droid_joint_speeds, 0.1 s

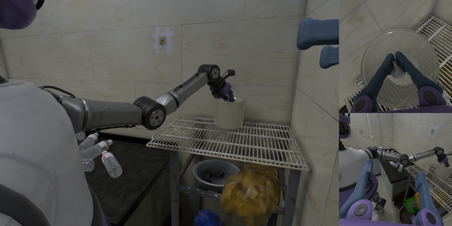R joints 63 22 -14 95 -53 89 -18, 424 -108 1291, -35 93 -7, 92 33 -23, 100. L joints 73 21 -5 41 12 -67 0, 791 491 1069, 72 18 -67, 24 -97 0, 2. Torso joints 229. Camera 148 -276 1287, 38 88 -27, 92 -40 -2

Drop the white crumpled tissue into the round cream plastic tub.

[0.00, 0.00, 0.00, 0.00, 0.00, 0.00, 0.00, 0.00, -0.02, 0.00, 0.03, 0.01, 0.03, 0.02, 0.00, 0.58, 0.000]
